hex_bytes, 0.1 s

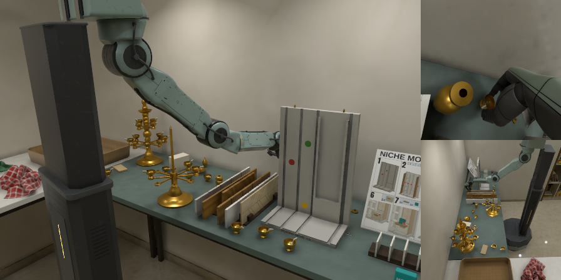R 396 648 1345, 7 97 -25, 97 0 26, 20, tips 20 29 149, 20 82 150, 8 53 83, -14 48 73. Base. Camera 1484, -1 29 96, 100 3 0

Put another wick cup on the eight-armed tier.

7DF7EF77A80180A7E1F62800800800800800800800800800800800800800800800
